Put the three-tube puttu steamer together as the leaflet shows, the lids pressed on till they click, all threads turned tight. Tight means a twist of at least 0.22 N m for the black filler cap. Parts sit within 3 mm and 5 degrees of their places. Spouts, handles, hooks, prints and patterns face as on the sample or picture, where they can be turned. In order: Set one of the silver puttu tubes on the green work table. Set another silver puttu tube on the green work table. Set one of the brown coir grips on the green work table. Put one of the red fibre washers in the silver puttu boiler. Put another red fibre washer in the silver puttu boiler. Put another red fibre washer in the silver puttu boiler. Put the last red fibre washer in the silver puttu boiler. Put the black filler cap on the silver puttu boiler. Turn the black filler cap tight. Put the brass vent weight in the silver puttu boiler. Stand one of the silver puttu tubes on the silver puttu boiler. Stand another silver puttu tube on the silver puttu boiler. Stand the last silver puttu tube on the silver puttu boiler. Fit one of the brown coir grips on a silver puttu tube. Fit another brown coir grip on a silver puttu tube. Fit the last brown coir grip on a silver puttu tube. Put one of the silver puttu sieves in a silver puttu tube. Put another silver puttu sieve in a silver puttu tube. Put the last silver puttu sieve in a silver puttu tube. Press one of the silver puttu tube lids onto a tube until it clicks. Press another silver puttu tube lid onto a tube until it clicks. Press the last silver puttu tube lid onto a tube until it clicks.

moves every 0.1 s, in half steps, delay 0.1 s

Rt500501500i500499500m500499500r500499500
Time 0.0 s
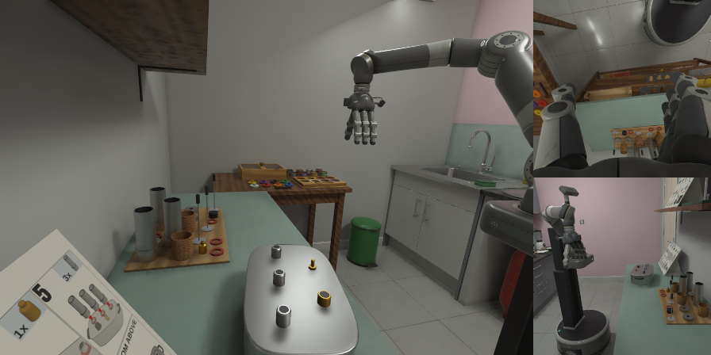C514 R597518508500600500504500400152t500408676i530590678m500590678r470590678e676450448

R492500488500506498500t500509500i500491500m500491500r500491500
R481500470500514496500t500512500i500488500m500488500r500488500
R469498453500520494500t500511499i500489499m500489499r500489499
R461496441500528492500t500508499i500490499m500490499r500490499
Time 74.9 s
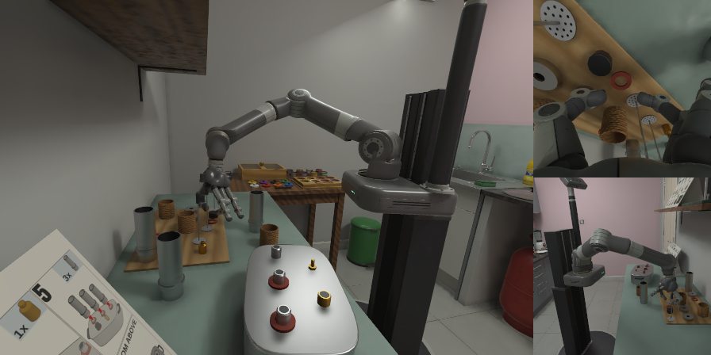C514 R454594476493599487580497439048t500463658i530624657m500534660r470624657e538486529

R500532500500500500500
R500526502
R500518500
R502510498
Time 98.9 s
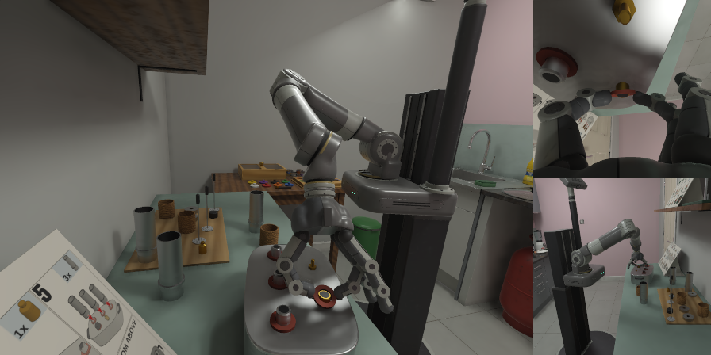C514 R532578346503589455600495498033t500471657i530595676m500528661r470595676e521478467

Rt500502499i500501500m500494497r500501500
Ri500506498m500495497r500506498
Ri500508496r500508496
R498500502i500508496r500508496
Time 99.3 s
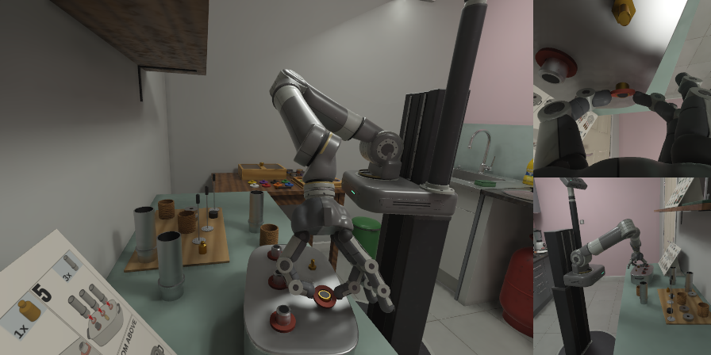C514 R532578345503589454600495498033t500471657i530597675m500527661r470597675e521478468

R498502502i500506496r500506497
R498504502
R500506502i500503498m500495498r500502498
hold
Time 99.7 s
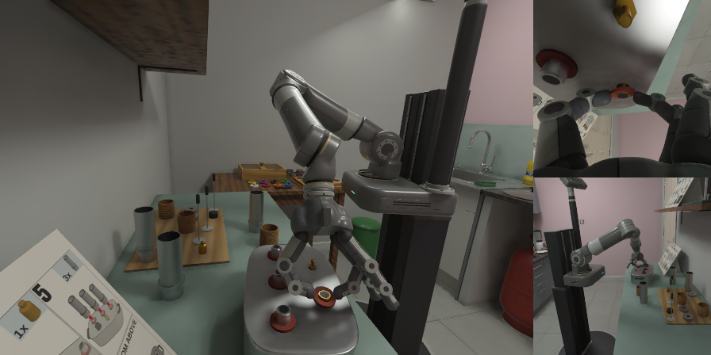C514 R532578346503589454600495498033t500471657i530605671m500528661r470606671e521478468

R500502500
hold
R500502500
hold
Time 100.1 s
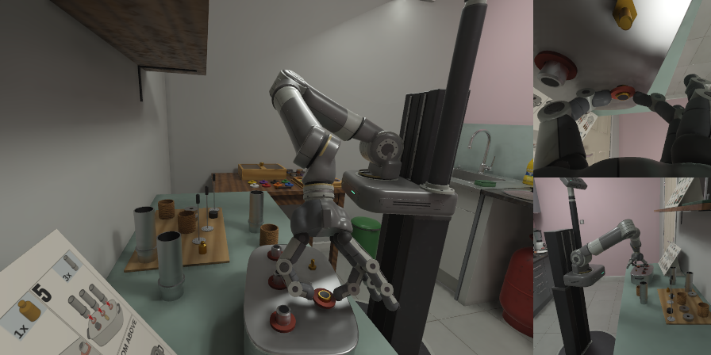C514 R532579346503589454600495498033t500471657i530607670m500528661r470606670e521478468

R500500500
hold
R500504500
R500508500
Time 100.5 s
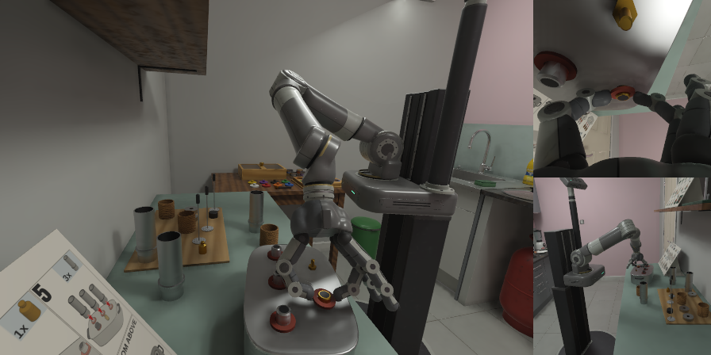C514 R532579346503589454600495498033t500471657i530607670m500528661r470606670e521478468

R500506500
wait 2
Rt500501500m500498499
Rt500501500m500499500
Rt500498500m500502500
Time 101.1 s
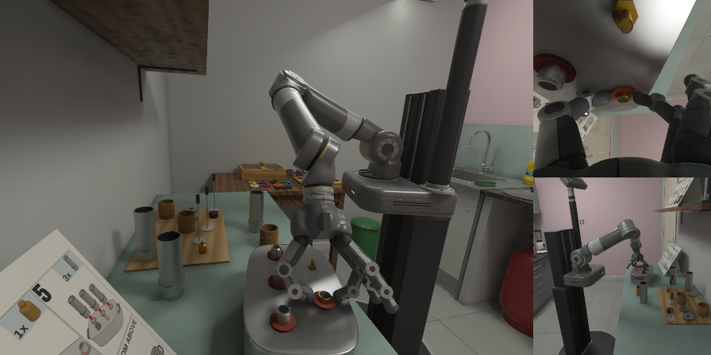C514 R532580346503589454600495498033t500471657i530607670m500528661r470606670e521479467

Rt500497500m500503500
Rt500495500m500505500
Rt500495500m500505500
Rt500495500m500503500
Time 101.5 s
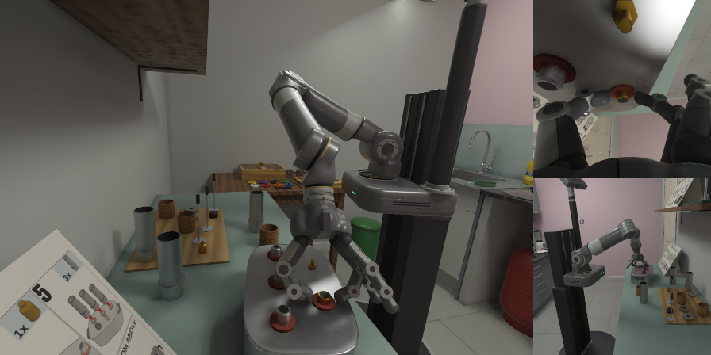C514 R532580346503589454600495498038t500469657i530607670m500530661r470606670e521479467

hold
Rt500497501
hold
R500492500
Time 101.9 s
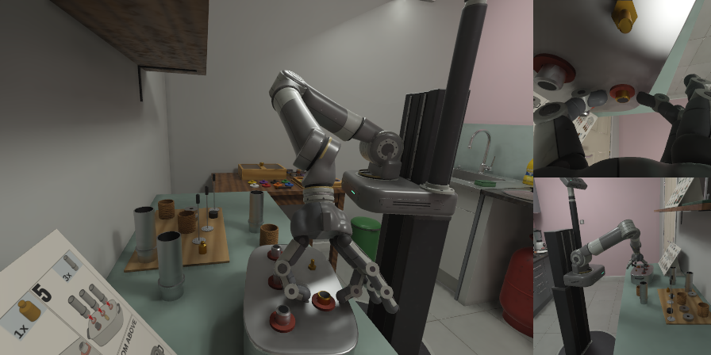C514 R532580346503589454600495498045t500465657i530607670m500533661r470606670e521479467

R500478500
R500464500t500501500i500507496r500507496
R500454502i500512492r500511493
R500462500i500513491m500500499r500512492
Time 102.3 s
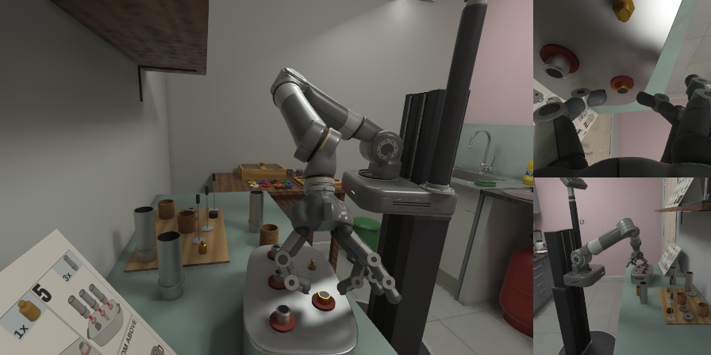C514 R532574346503589454600495498046t500464658i530610668m500533661r470610668e522477468

Ri500510492r500511492
R500498500i500507494r500508494
R500500500r500505496
Ri500503498r500502498
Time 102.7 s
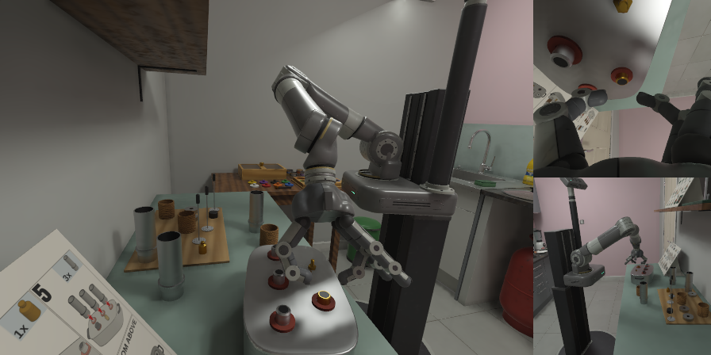C514 R532571346503589454600495498045t500465658i530623659m500533660r470623658e523475470

Rt500498503i500500501m500502503r500499501
Rt500487513i500491507m500514512r500491507
Rt500465520i500478515m500535519r500481513
Rt500453516i500477515m500543515r500477515
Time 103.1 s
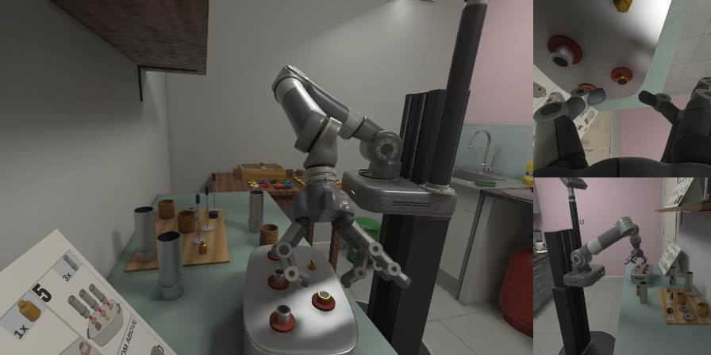C514 R532571346503589454600495498061t500458666i530618663m500542668r470618663e523475470

Rt500457506i500479511m500537506r500476513
Ri500489504
Rt500487498m500513499
Rt500495499
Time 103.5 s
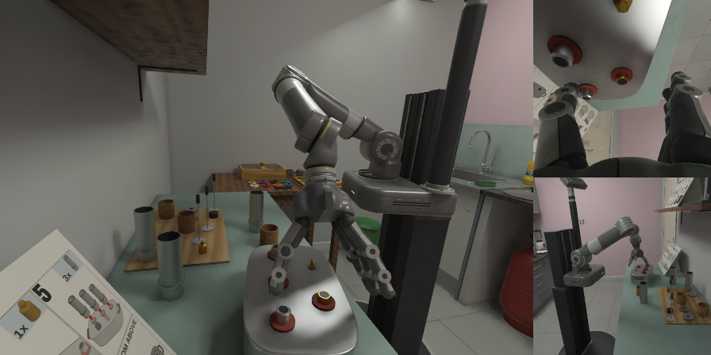C514 R532571346503589454600495498151t500411677i530590680m500585679r470592677e523475470

Ri500501498
R490492505500502500500t500508499i500492499m500490499r500491500
R475480515502510500500t500511500i500488500m500487500r500487500
R463470530504518500500t500510499i500489500r500489500e513478527
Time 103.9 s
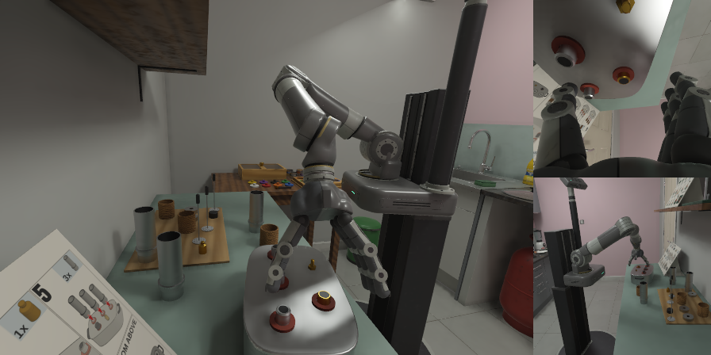C514 R531570346503589454600495496148t500413677i530585678m500584679r470585679e523474470

R454464547506524499500t500508499i500489500m500490500r500489500e520470538
R454464563506528499500t500507500i500489500m500489500r500489500e529460547
R457468577506532499500t500507500i500489500m500489500r500489500e538454555
R462474586506536499500t500507500i500489500m500489500r500489500e544454556
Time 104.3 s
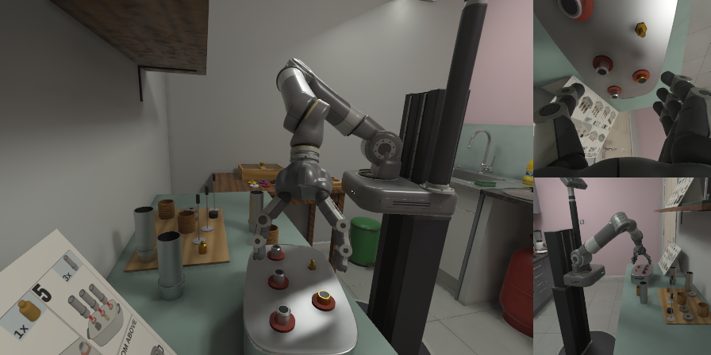C514 R521562358494591458597495476124t500423676i530570678m500570679r470571678e528467479

R469480590508536499500t500507500i500489500m500489500r500489500e545456552
R475486589508536497500t500508500i500489500m500489500r500489500e547460548
R479490587508536497500t500508500i500489500m500489500r500489500e548464541
R478490585508536497500t500509500i500489500m500489500r500489500e548468537
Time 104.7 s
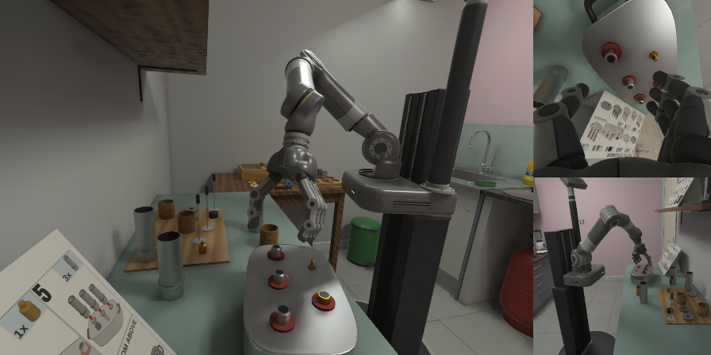C514 R514558378485593466586496450104t500431677i530557678m500558678r470558678e538458491

R478492583508536497500t500510500i500488500m500489500r500488500
R480494582508536495500t500510499i500488500m500488500r500488500
R480494582508534495500t500511499i500488500m500488500r500488500
R476494579506534495500t500510500i500489500m500489500r500489500
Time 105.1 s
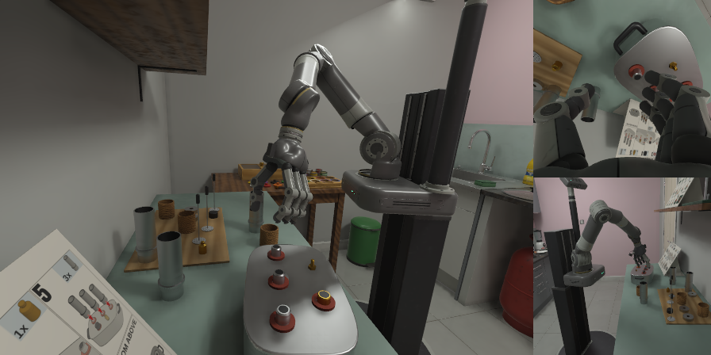C514 R509556397479595475569496428080t500441676i530544678m500544678r470544678e549451500

R476494577505536493500t500510500i500495500m500494500r500495500
R476494577505536493500t500512500i500496500m500496500r500496500e530488523
R472494577506536495500t500512500e528490521
R472494577505536493500t500512500
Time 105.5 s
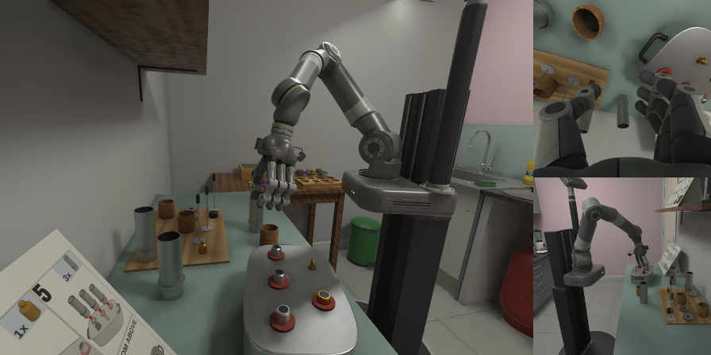C514 R503555415478596484547497412060t500453676i530536678m500536679r470536678e557447506

R471494573505536493500t500509499i500494499m500494499r500494499
R469496573503536494500t500503500i500499500m500499500r500499500
R467496576503536494500t500502500
R465496576503536494500i500502500m500502500r500502500
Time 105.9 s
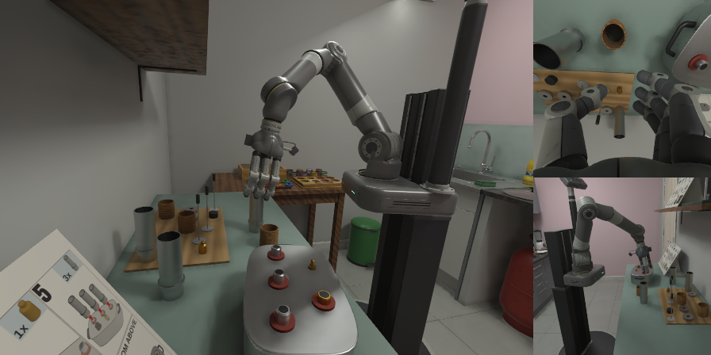C514 R497554432480598493520497402048t500462676i530533678m500533678r470533678e563445509

R465498574503536494500
R463500574501536494500e501506512
R461502576501536494500e495510515
R461506576501534492500
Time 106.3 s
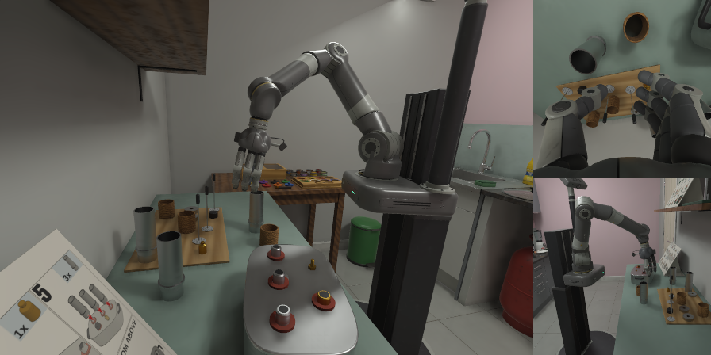C514 R489554449484599499492498400048t500463676i530534678m500534678r470534678e565445512

R461508574501534492500
R459514574499536494500
R457520575499536494500
R453526575499536494500e472530519
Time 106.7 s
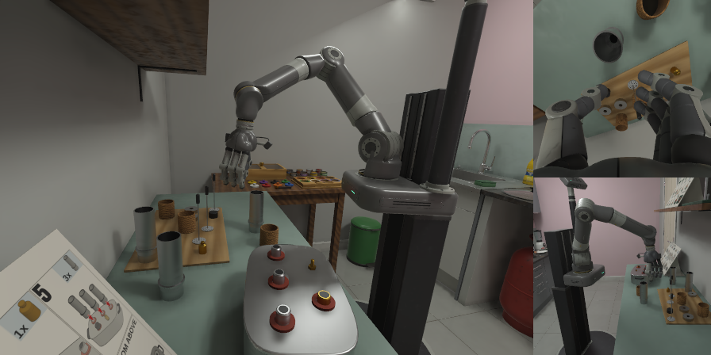C514 R480556466490599502465499407048t500463676i530534678m500534678r470534678e563448515

R451534571499536494500
R448546567497534494500
R446554560498534496500
R443560548498534496500
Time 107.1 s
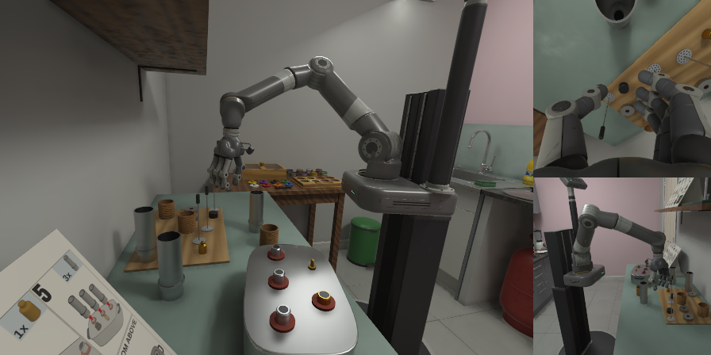C514 R469565482496600502440500420048t500463676i530534678m500534678r470534678e555456519

R441562534498532496500
R444556522498526498500e448558503
R451546509498520500500e456552500
R466530501498514500500
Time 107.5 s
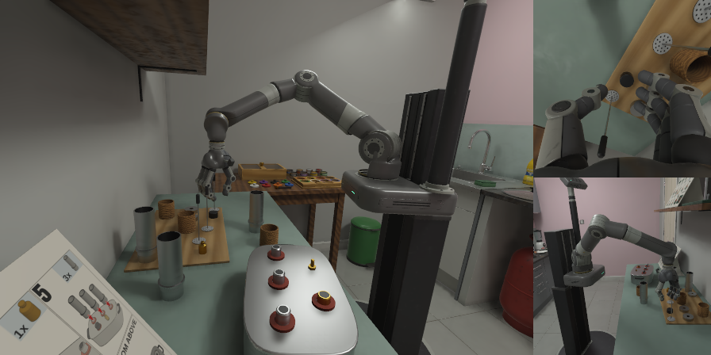C514 R456578489500600500424500435048t500463676i530534678m500534678r470534678e543469520

R484512500
hold
hold
hold
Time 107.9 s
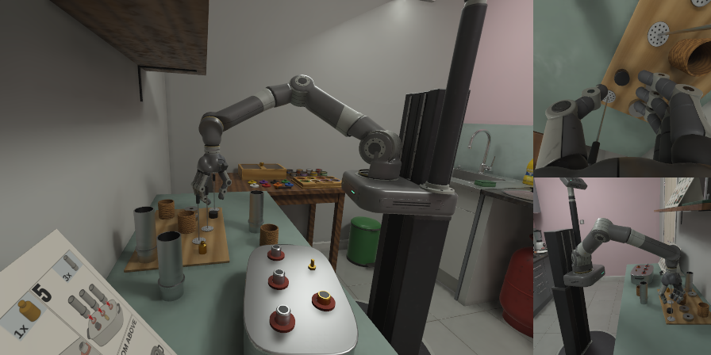C514 R453581489500600500421500439048t500463676i530534678m500534678r470534678e539474520

hold
R500522500500504500500
R502542500500506500500
R500548500500506500500
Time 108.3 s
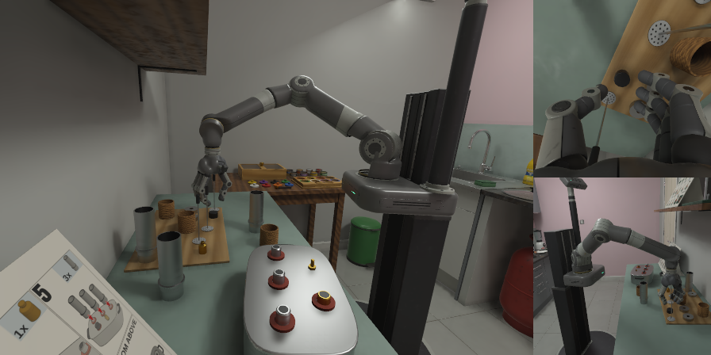C514 R453584489500600500420500440048t500463676i530534678m500534678r470534678e538474520

R500544500500506500500
R500538498
R500534500500502502500
R502528500
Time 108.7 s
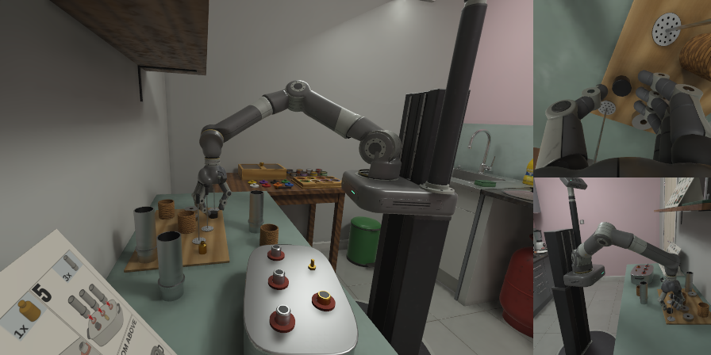C514 R453594489500600500418500443048t500463676i530534678m500534678r470534678e535479520

R502518500
R500510500
hold
hold
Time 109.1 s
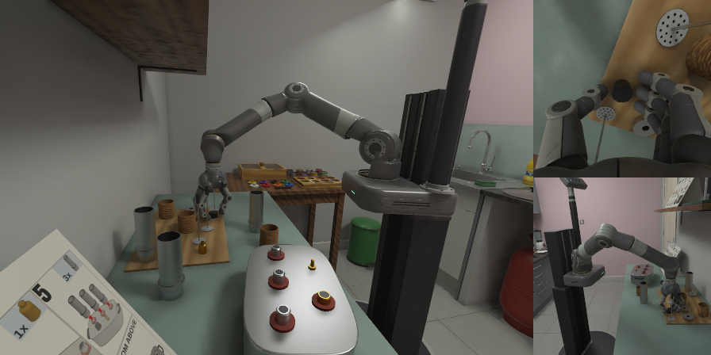C514 R453597489500600500418500443048t500463676i530534678m500534678r470534678e534481521

hold
Rt500505500i500495500m500495500r500495500
hold
Rt500505500i500495500m500495500r500495500
Rt500505500i500495500m500495500r500495500
Rt500505500i500495500m500495500r500495500
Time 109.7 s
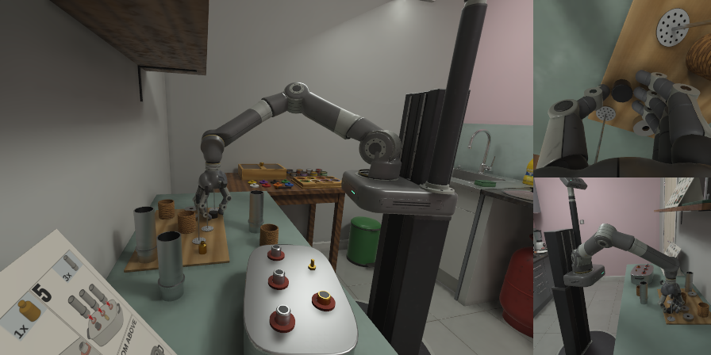C514 R453597489499600500418500443040t500467676i530530678m500530678r470530678e534481521

Rt500504499i500498500m500498500r500498500
Rt500517494i500493497m500491497r500492497
Rt500528489i500487496m500485495r500487496
R500494500i500488496m500483494r500488496e500502504
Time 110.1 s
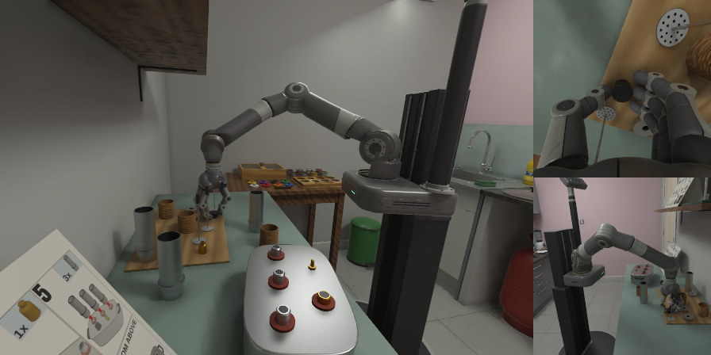C514 R453597489499600500418500443034t500472675i530525677m500528678r470525678e534481521

R500482500t500520493i500492498m500478494r500492498e502496502
R500468500t500512496i500498500m500479495r500498500e506486497
R500454500t500505499i500502502m500481496r500503502e510478495
R500446500t500501500i500505502m500483496r500506502e514474495
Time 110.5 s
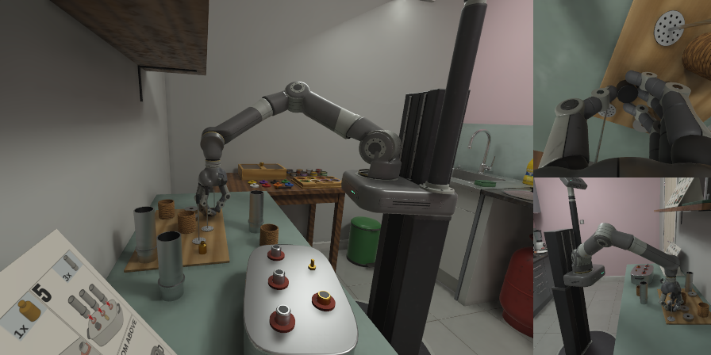C514 R453593489500600500418500443031t500480673i530514674m500535679r470513674e535479521

R500446500t500499501i500506502m500485497r500506502e514474495
R500458500t500499501i500506502m500487498r500505502e510480495
R500482500t500500501m500490497r500504501e502492498
Rt500501500i500504501m500491498r500503501
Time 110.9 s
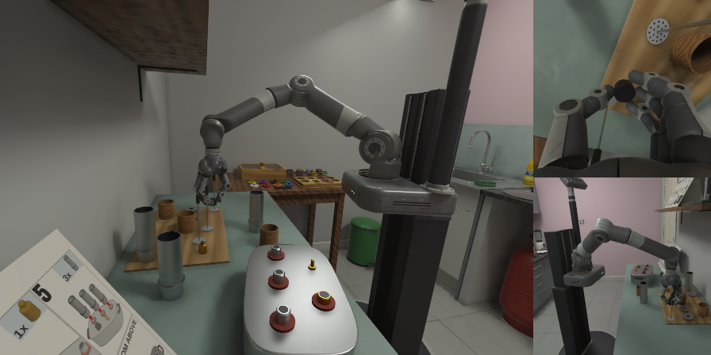C514 R453582489499600500418499443033t500474676i530519677m500531679r470520677e539474520

Rt500501499m500493498r500503500
Rr500502501
R508490499500496500500t500502499
R518472496500490500500
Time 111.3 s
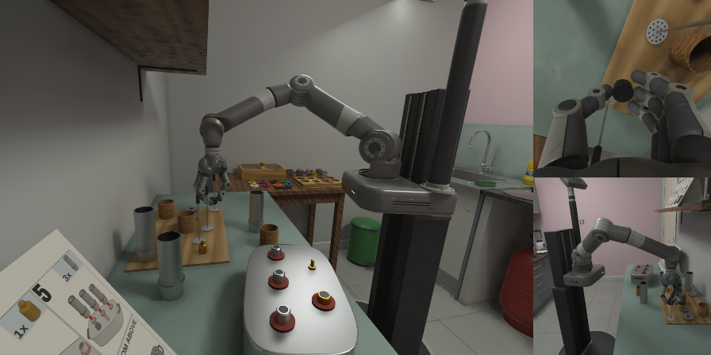C514 R453582489500600500418500443034t500471676i530523678m500529679r470523677e539474520

R531454489500484500500t500505499m500493499r500499500
R540442480500478498500i500499500
R545438467500472498500
R549438451500468500500t500504499m500494498e537456490
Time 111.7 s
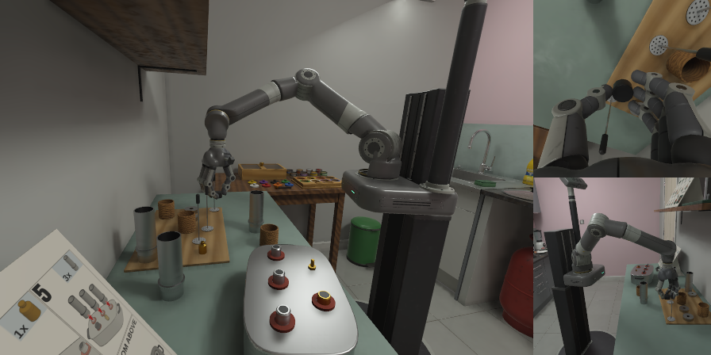C514 R459573487500600500425500434034t500472676i530523678m500529679r470523678e545466520

R550444439500466500500t500503499i500501500r500501500e533462487
R545452431500464498500t500502499e522468482
R539462424500464498500m500495499e512476479
R536472422500464498500e504482478
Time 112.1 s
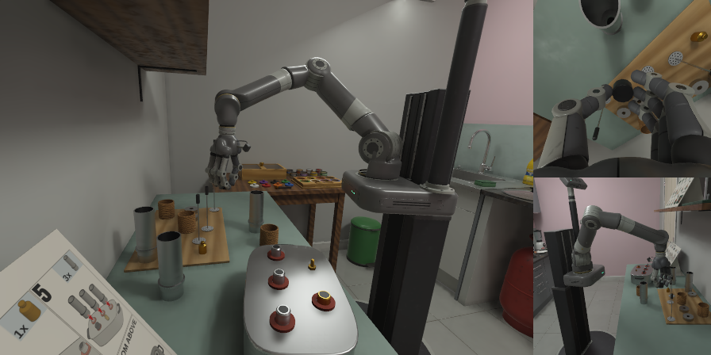C514 R470560474499600500445500416034t500471676i530523678m500528679r470523678e552457517

R536478420500464498500t500505499i500499500m500493499r500499500e498486478
R532482420500466498500t500507498i500498500m500492498r500498499e494490477
R528488421500466500500t500508498e490496477
R528492421500464500500t500506499
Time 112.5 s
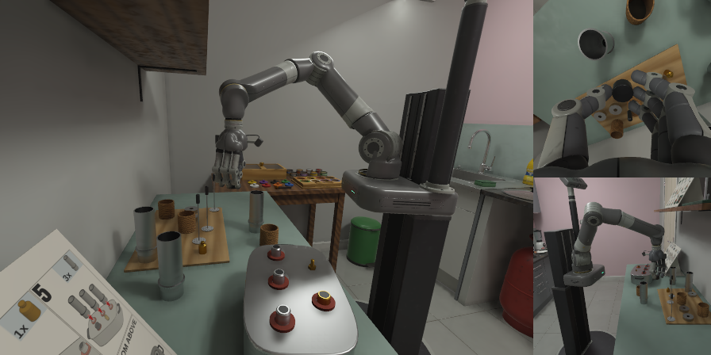C514 R478555456500600500470500405034t500472676i530523678m500528679r470523678e552453512

R528494423500464498500t500505499m500493498
R528496423498466498500t500503499i500501500m500493498r500501500
R528498423498466500500t500502499m500494498
R529500425500464500500i500502500e477506474
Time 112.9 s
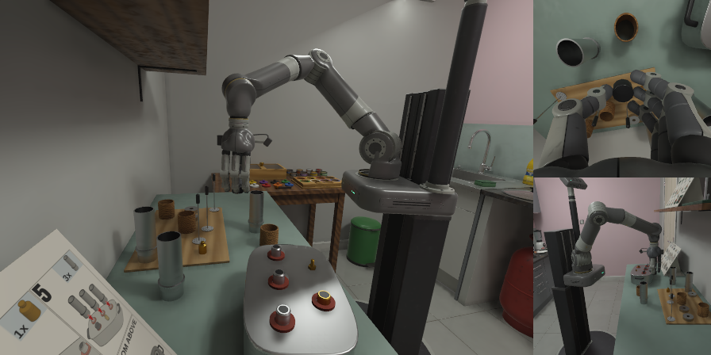C514 R484554438500600500497500400033t500472676i530522677m500529679r470522677e549453506

R531504425500464500500e475510474
R531506427498466500500t500505499i500500499m500493498e477510470
R535508428498466500500t500508498i500498500m500492498r500498500e477510468
R537508428500464500500t500510497i500497499m500491497r500497499e477510466
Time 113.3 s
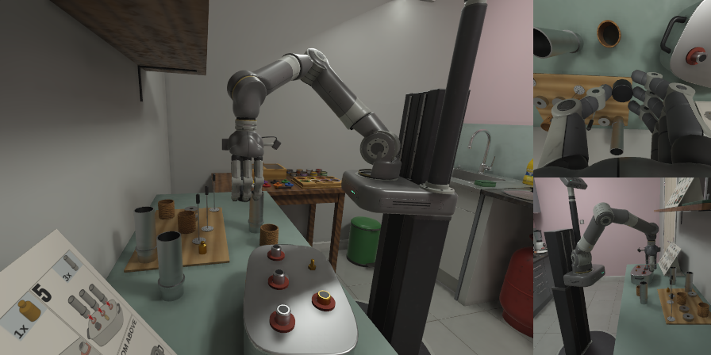C514 R491555422500600500524500403034t500471676i530523677m500528678r470523677e544454499

R537510428500464500500t500510497
R537512430498464500500t500508498i500499500m500491498r500499500
R539512430498464500500t500506498m500491498
R541510430500466500500t500505499i500501501m500491498r500501501
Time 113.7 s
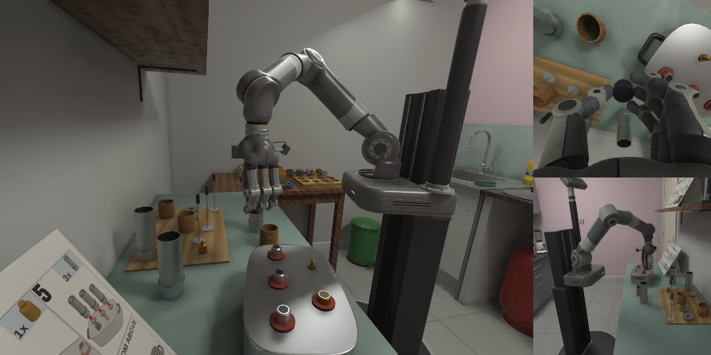C514 R499557406500600500550500414033t500473676i530521677m500529679r470521677e539457490

R541508428500466500500t500503499m500492498e475514454
R541506426498464500500i500501500r500502500e477518452
R541504426498464500500t500502499i500502500m500493498r500502500e481516448
R543500423500466500500t500502500e484514441
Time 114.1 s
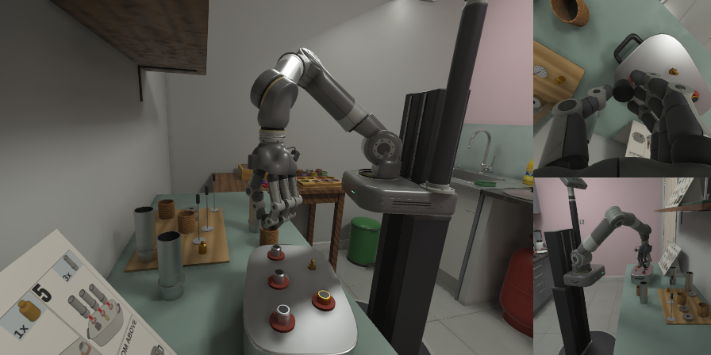C514 R508559389500600500572500431034t500473676i530522677m500529679r470522677e534459480

R540496420500466500500i500501500m500492498
R538494418498464500500t500506499i500499500m500491498r500499500
R540492414498464500500t500508498i500498500m500491498r500498500
R541492411498466500500
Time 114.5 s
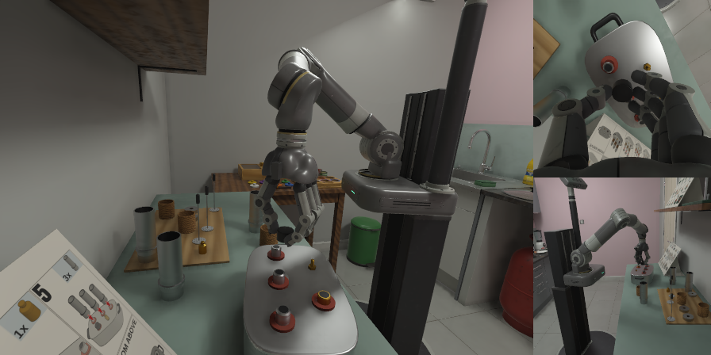C514 R517559371500600500588500453034t500471676i530523677m500528678r470523677e531462465

R542498415500468500500t500506498m500492498r500499500e497524426
R543504425500470500500t500504499i500501500m500493499r500501500
R540514440498476500500t500503499
R536522456498480500500t500502499i500502500m500494498r500502500
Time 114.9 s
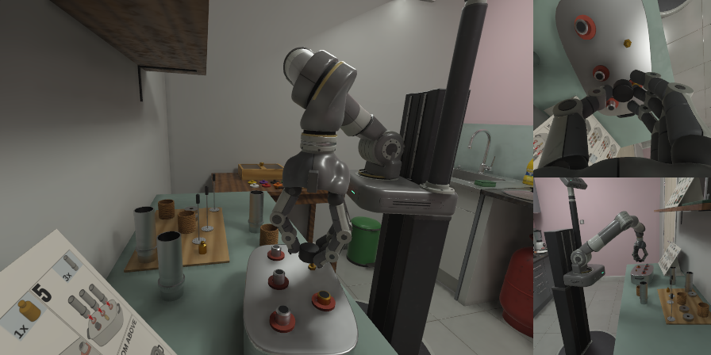C514 R527558353500600501597500477033t500472676i530521677m500529679r470522677e531467449

R524522476498486500500m500494498
R509510491
Rt500504499m500493498
R500498502t500507498i500498500m500492498r500498500
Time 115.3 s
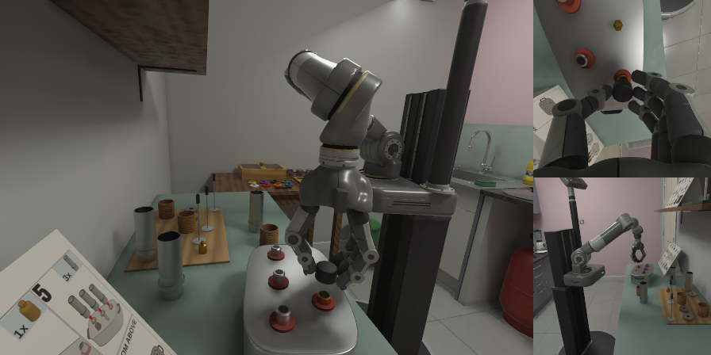C514 R532562346500600500599500487034t500471676i530523677m500528678r470523677e531470442

Rt500509498i500497500m500491498r500497500
R500508500t500510497i500497499
R502520500t500508498m500492498
R502528500t500505499i500501500m500492498r500501500
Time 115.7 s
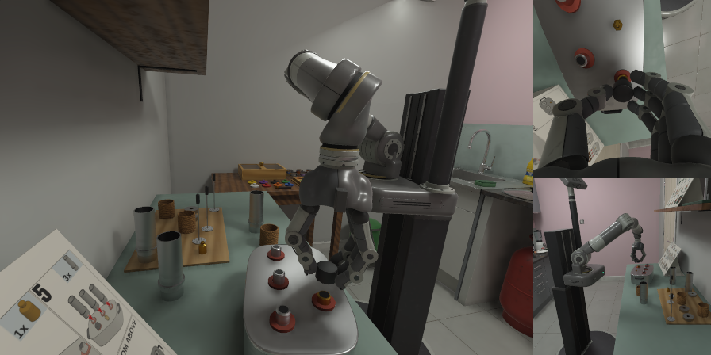C514 R532563346500600499599500487033t500473676i530521677m500529679r470521677e531470442

R500526500t500503499m500493498r500502500
R500522502t500502499i500503501
R500518502
R500514500t500502500m500494499r500502501e494512497
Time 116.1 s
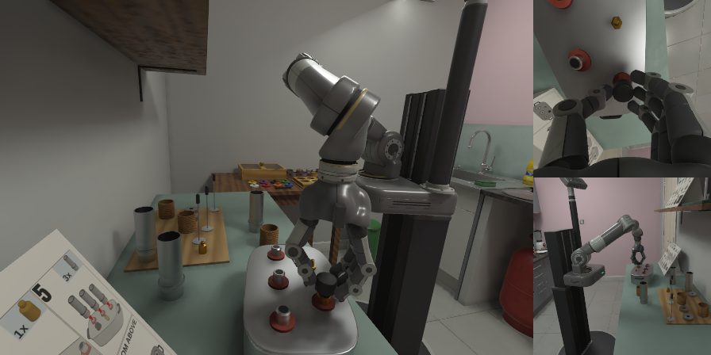C514 R532569346500600500599500487034t500472676i530522677m500529679r470522677e530472441

R500512500t500504499m500492498r500501500e494512497
R500512500t500506499i500499500r500499500e496510496
R500512502
R500508502t500505499r500499500
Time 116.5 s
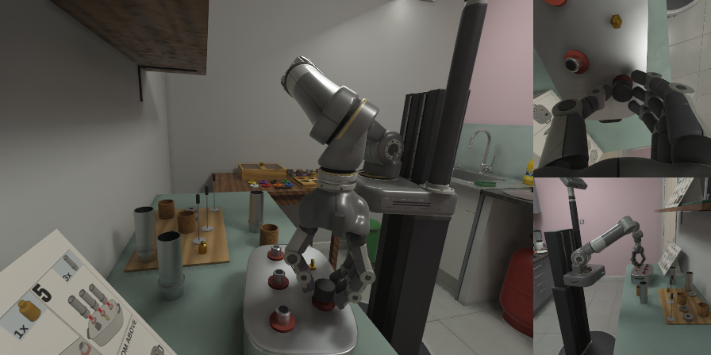C514 R532572346500600500599500487034t500471676i530523678m500528679r470523678e529474441

Rt500504499i500501500m500494499
R500500500502500500500t500503499r500501500
Rm500495499
Rt500502499r500502500
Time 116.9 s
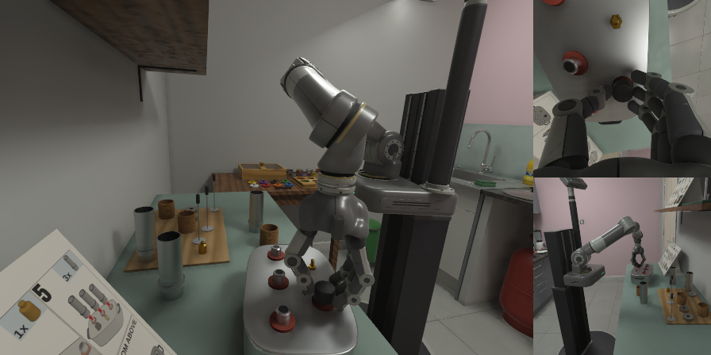C514 R532573346500600500599500487034t500472676i530523678m500528679r470522678e528475441

R500502500500522500500i500501500
R500502500500560500500t500503499
R500500502500586500500t500506499i500499500m500493499r500499500e504494500
R500500502500594500500t500508498i500497500m500491498r500497500
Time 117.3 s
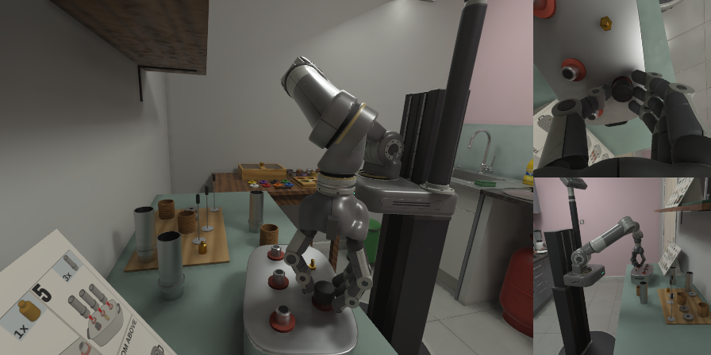C514 R532573346500600500594500466034t500471676i530524678m500528679r470524678e529474440

R500502502500596500500t500509497i500497499r500497499e504494500
R502502502500594502500t500507498m500492498
R502500500500594500500t500504499i500501500m500493498r500501500
R502500500500594500500t500502500m500494499e504494498
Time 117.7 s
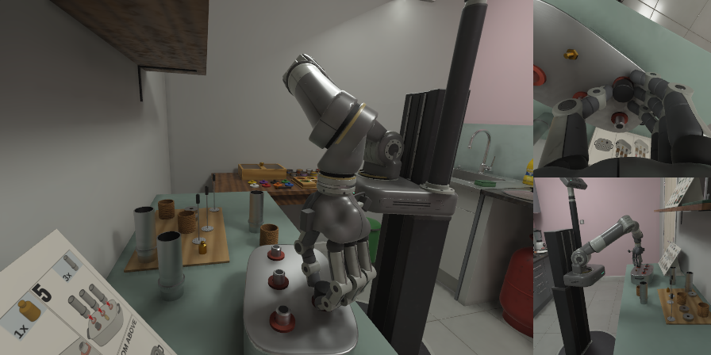C514 R532573347500600500547500412033t500473676i530521677m500529679r470521677e530472440

R502500500500594500500i500502501r500502501
R502502502500594500500i500502501
R502502502500594500500t500502499r500502500e508492497
R502500500500594500500m500495499
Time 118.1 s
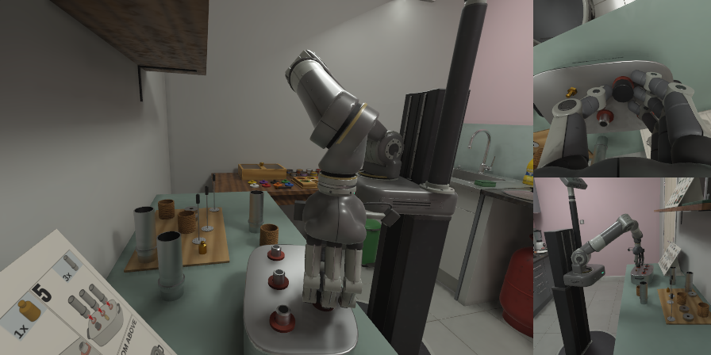C514 R533573346500600500476500403034t500472676i530523678m500529679r470523678e532470439

R500500500500594500500i500501500r500501500
R502500502500594500500e508490495
R502500502500596500500t500504499i500499499m500492498r500499500
R500502500500596498500t500506499m500491498r500498500
